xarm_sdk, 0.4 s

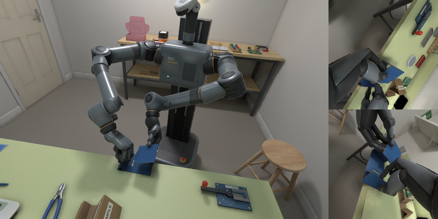R 662 -77 26, 33 10 -94, 4 99 13, 5, tips 16 31 123, 25 61 125, 6 44 67, -13 41 60. L 588 12 80, 100 8 -4, 6 -34 94, 0, tips 17 -39 123, 24 -53 124, 6 -54 124, -13 -54 121. Base. Camera 1011 193 606, -77 -24 -59, -34 94 6
right.set_servo_cartesian([661.6, -76.9, 25.9, 172.4, 19.1, 175.1])
right.set_gripper_position(46)
right.move_thumb(15.8, 30.9, 123.4)
right.move_index(24.8, 61.2, 124.9)
right.move_middle(5.6, 43.8, 67.4)
right.move_ring(-13.3, 41.2, 60.3)
left.set_servo_cartesian([588.5, 12.1, 80.3, 92.2, -20.3, 93.9])
left.set_gripper_position(0)
left.move_thumb(16.6, -39.4, 123.2)
left.move_index(24.0, -52.8, 124.1)
left.move_middle(5.6, -53.8, 124.2)
left.move_ring(-13.2, -54.2, 120.7)
base.move(0.0, 0.0, 0.0)

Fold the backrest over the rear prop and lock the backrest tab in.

right.set_servo_cartesian([660.5, -76.9, 20.8, 172.5, 18.7, 175.3])
right.set_gripper_position(0)
right.move_thumb(19.4, 37.9, 121.7)
right.move_index(23.8, 54.9, 123.0)
right.move_ring(-13.5, 41.1, 60.5)
left.set_servo_cartesian([593.3, -9.8, 62.5, 96.9, -47.3, 91.7])
left.move_thumb(20.7, -65.7, 111.0)
left.move_index(23.3, -39.8, 118.6)
left.move_middle(5.6, -47.2, 120.7)
left.move_ring(-13.3, -51.2, 119.9)
base.move(0.1, 0.0, 0.0)
